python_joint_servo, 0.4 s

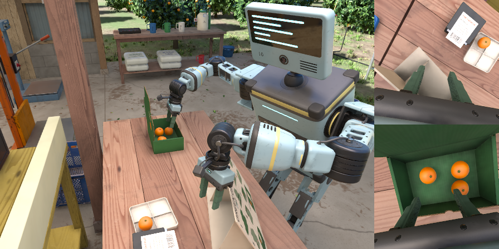R joints 104 108 -89 120 81 -68 32, 335 -557 126, 22 -7 -97, -30 -95 0, 69. L joints 128 22 -95 76 93 -87 54, 614 119 251, 17 1 -99, 1 -100 -1, 50. Torso joints 417. Base. Camera 1011 561 835, -51 -71 -48, -82 58 0
right.servo_j([1.814, 1.889, -1.549, 2.102, 1.410, -1.188, 0.559])
right.gripper.move(0.069)
left.servo_j([2.237, 0.377, -1.659, 1.323, 1.624, -1.526, 0.947])
left.gripper.move(0.050)
torso.move(0.417)
base.move(0.000, 0.000, 0.000)

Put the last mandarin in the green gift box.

right.servo_j([1.782, 1.729, -1.491, 2.281, 1.274, -1.227, 0.875])
left.servo_j([2.238, 0.378, -1.658, 1.324, 1.624, -1.525, 0.947])
